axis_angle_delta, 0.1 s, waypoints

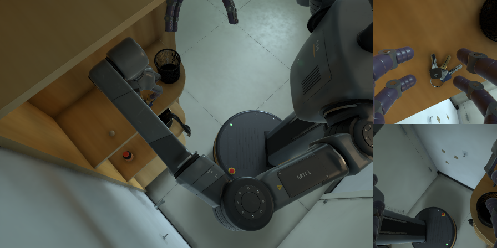R 469 -73 1437, -14 80 -59, 95 -7 -32, 151, tips 22 -87 176, 22 87 176, -22 87 176, -22 -87 176. L 663 36 1213, 7 -13 -99, -97 -23 -4, 56, tips 22 38 176, 22 -38 176, -22 -37 176, -22 38 176. Camera 493 406 2005, 1 -31 -95, -100 -4 0

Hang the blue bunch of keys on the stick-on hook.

right position: -0.1 0.0 0.0
left position: -0.3 -0.7 -0.2; rotation: 0.53 0.45 -0.72 5.4; gripper: 5.6; thumb: 0.0 0.0 0.0; index: 0.0 0.1 0.0; middle: 0.0 0.0 0.0; ring: 0.0 0.1 0.0
